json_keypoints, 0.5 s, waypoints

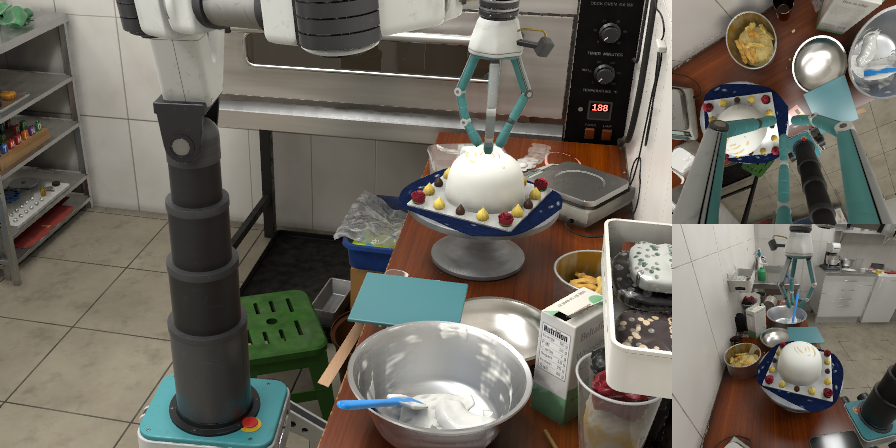R 538 -139 1097, 0 0 -100, -89 -46 0, 26, tips 0 -20 200, 17 10 200, -17 10 200. Base. Camera 475 -1476 1628, -12 88 -46, 99 13 -1
{"arm": {"points": [537.7, -139.6, 1217.5, 558.5, -128.6, 1097.5, 517.4, -149.9, 1097.4], "thumb": [0.0, -19.7, 199.6], "index": [16.8, 9.6, 199.9], "middle": [-17.1, 9.6, 199.6]}, "base": [0.0, 0.0, 0.000]}

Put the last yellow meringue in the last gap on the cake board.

{"done": true}
